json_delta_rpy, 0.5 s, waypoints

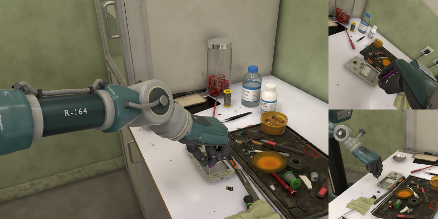R 610 -345 63, 13 6 -99, 99 5 13, 0, tips 15 40 124, 25 56 126, 6 51 124, -10 41 61, -21 40 55. Camera 398 -757 447, 26 83 -49, 94 -33 -8

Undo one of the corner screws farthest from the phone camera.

{"arm": {"position": {"x": 1.3, "y": 3.6, "z": 0.0}, "rotation": {"roll": 0.2, "pitch": 0.1, "yaw": -44.4}, "thumb": {"thumb_x": 0.2, "thumb_y": 2.7, "thumb_z": -0.8}, "index": {"index_x": -0.9, "index_y": -2.9, "index_z": -1.0}, "middle": {"middle_x": -0.5, "middle_y": 0.2, "middle_z": 0.1}, "ring": {"ring_x": -0.1, "ring_y": 0.1, "ring_z": -0.1}, "little": {"little_x": 0.6, "little_y": -0.3, "little_z": 0.5}}}
